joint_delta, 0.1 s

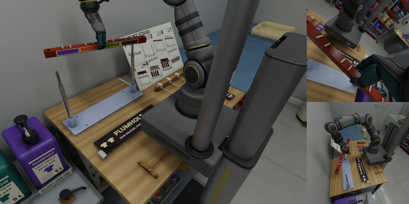R joints 10 27 41 72 -2 101 -131, 432 145 333, 26 -9 -96, -91 31 -28, 17, tips 13 26 104, 17 56 105, 3 56 105. Torso joints 587. Base. Camera -190 549 628, 50 -60 -63, -74 -67 4

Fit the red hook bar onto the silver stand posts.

R475537512463447535404485t502520493i500486495m500492497
